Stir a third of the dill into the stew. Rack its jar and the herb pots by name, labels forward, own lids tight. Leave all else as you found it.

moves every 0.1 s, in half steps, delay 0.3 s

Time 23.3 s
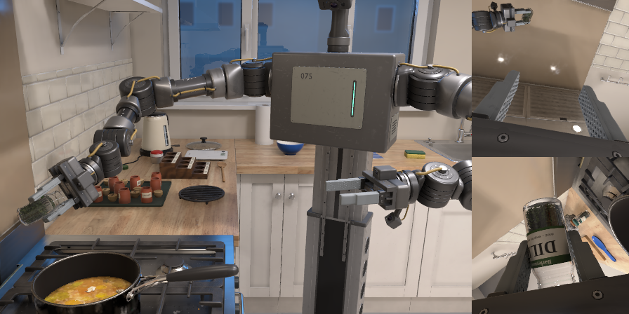C515 R402586458458521411533594506042e428543577 L550571456401503486514500401070e678548465

R542512446489500544500
R524504473495500525500
hold
hold
R499500502
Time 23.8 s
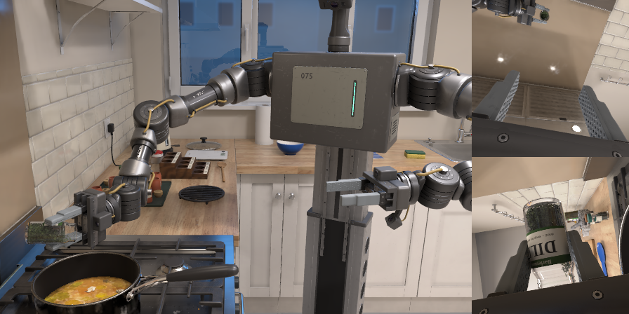C515 R413590442456495410492600499042e441556558 L550572455401503486514500401070e678548465

hold
hold
hold
hold
hold
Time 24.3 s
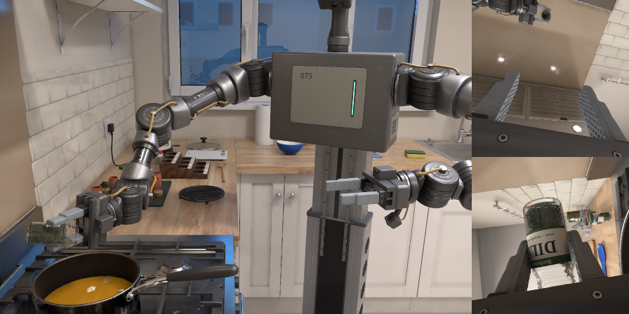C515 R413590441456494410490599498042e443558556 L550572456401503486514500401070e678548465

hold
hold
hold
hold
hold
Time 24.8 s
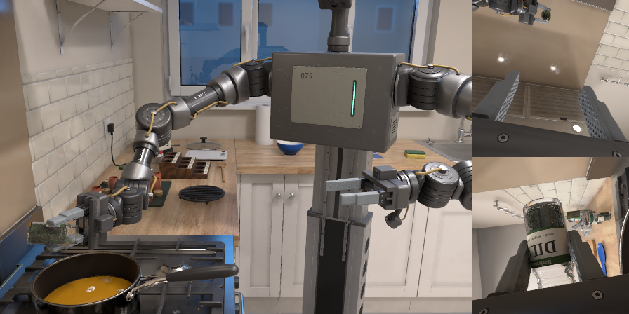C515 R413590441456494410490599498042e443558556 L550571456401503486514500401070e678548465

hold
hold
hold
hold
hold
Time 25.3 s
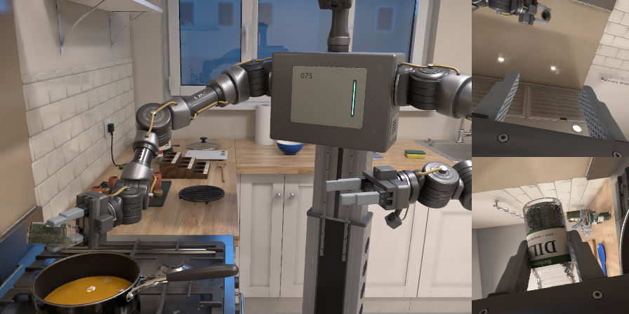C515 R413590441456494410490599498042e443558556 L550571456401503486514500401070e678548465

R502498501498500510500
R500496500495500521500
R500496500493498527500
R500494500493500527500
R502496501493500527500
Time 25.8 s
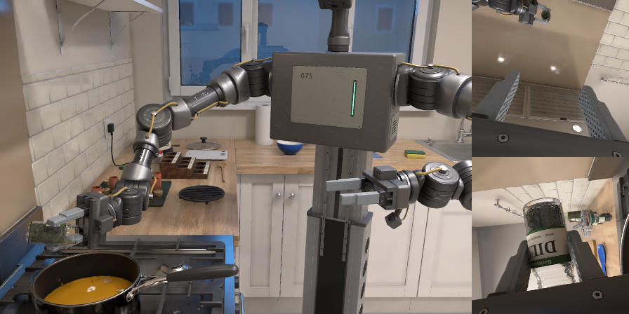C515 R413590442456492410486599498042e443558556 L550571456401503486514500401070e678548465

R497496501495500525500
R478498497496500517500
R455498491
R445500488
R472500495
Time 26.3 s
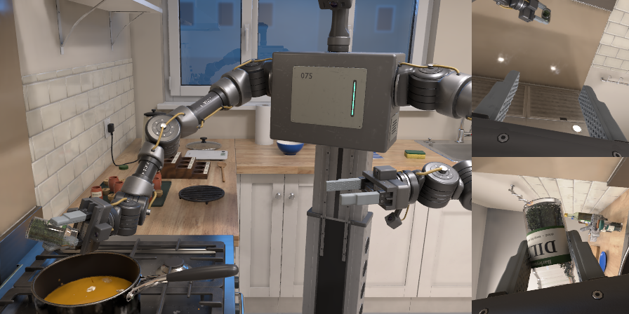C515 R413589441460478411464593493042e449565552 L550572456401503486514500401070e678548465

R517500504
R548496511
R541496511
R501498503
R462500491
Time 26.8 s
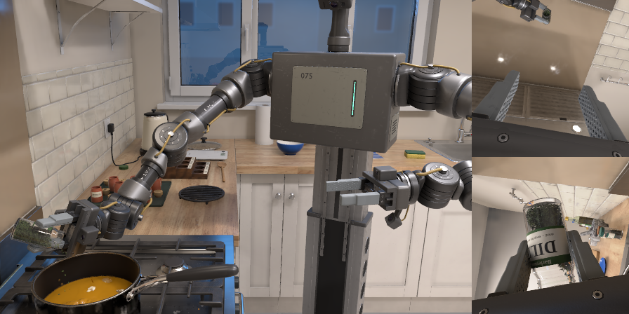C515 R408589440460477411463593493042e455570549 L550572456401503486514500401070e678548465

R450502487
R483500496
R527500507
R553496515
R546498515
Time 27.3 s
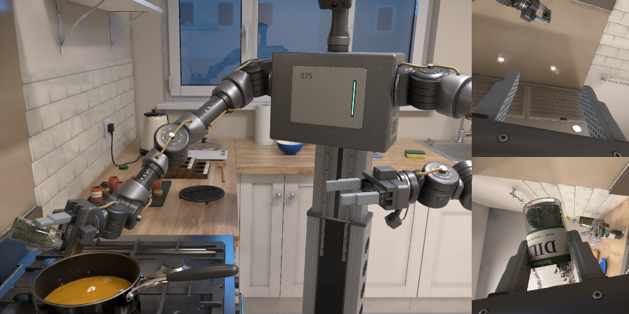C515 R405589440461477411463593493042e456571549 L550572456401504486514500401070e678548465

R524498507
hold
hold
hold
hold
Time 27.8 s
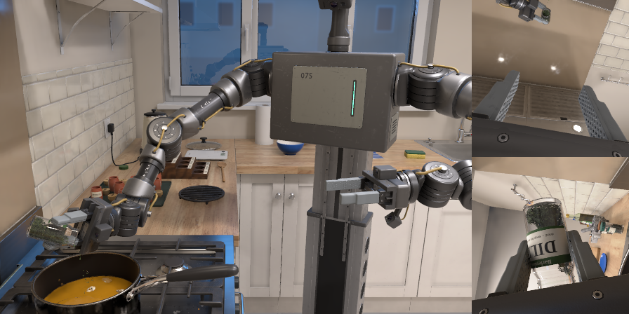C515 R413589442460477411463593493042e450567552 L550571456401503486514500401070e678548465

hold
R502496501
hold
hold
hold
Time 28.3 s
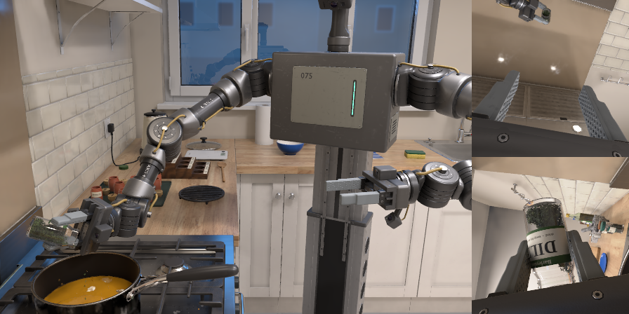C515 R414589442460477411463593493042e450567552 L550571456401503486514500401070e678548465

hold
hold
hold
hold
hold
